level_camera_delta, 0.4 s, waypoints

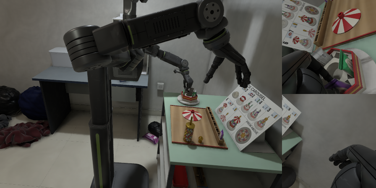R 250 199 493, 0 100 0, 100 0 -4, 81, tips 13 -10 103, 18 89 104, 3 90 105, -11 90 102, -24 88 86. L 400 632 1363, 1 100 4, -48 -4 87, 4, tips 13 -27 104, 13 -50 106, 6 -37 60, -8 -34 54, -18 -33 49. Base. Camera 720, 2 45 89, 100 -5 0

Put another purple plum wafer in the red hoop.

R500500500500500500500 L500504500500500500501t500501500i500498500m500500500r500500500l500500501 B500500500
